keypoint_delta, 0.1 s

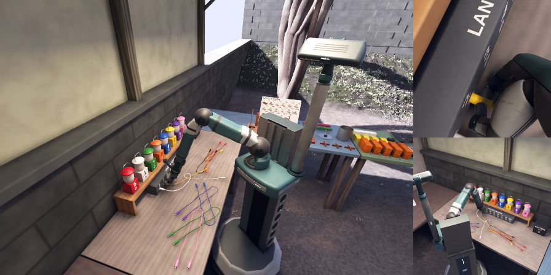R -270 970 999, -61 67 -43, 23 67 71, 0, tips 17 37 105, 18 57 108, 7 45 63. Base. Camera 1752, 1 51 86, 100 -2 0

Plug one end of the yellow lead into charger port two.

R495498501500500498500500498t500498500i500501500m500500500
